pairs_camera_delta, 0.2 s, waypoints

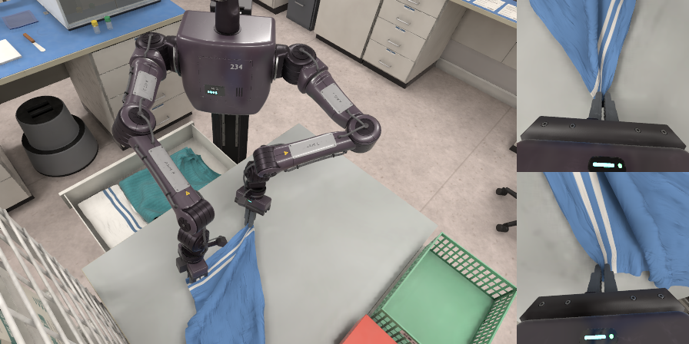R -204 325 1015, -15 74 65, 52 62 -59, 4. L -32 173 1125, -15 84 52, -85 -38 37, 4. Base. Camera 1816, 7 -61 -79

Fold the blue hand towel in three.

R: position x=+1 y=-11 z=-14 rotation rx=-0.9 ry=+0.6 rz=+0.1 grip=-4 | L: position x=+3 y=-5 z=-10 rotation rx=-0.7 ry=+1.2 rz=+0.3 grip=-4 | base forward=+0 left=+0 turn_left=+0.0
